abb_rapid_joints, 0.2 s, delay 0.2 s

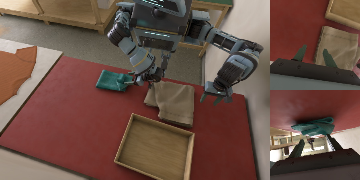R joints 143 -9 -129 88 109 -111 -9, 457 -118 70, -1 -87 -49, 100 0 -1, 75. L joints 134 57 -84 93 91 -99 36, 563 361 174, 14 1 -99, 0 -100 -1, 57. Torso joints 324. Base. Camera 988 77 833, -51 -14 -85, -26 96 0
T_ROB_R: MoveAbsJ [143.2,-9.1,-129.2,88.3,109.0,-111.4,-8.5], vmax, fine, tool0;
T_ROB_R: g_MoveTo 75.1;
T_ROB_L: MoveAbsJ [133.5,56.9,-83.9,93.0,91.4,-98.8,36.2], vmax, fine, tool0;
T_ROB_L: g_MoveTo 56.6;
Set_torso [323.5];
Set_base [0.0,0.0,0.0];

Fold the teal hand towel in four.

T_ROB_R: MoveAbsJ [145.2,-8.4,-124.7,87.0,111.0,-111.2,-7.5], vmax, fine, tool0;
T_ROB_R: g_MoveTo 80.1;
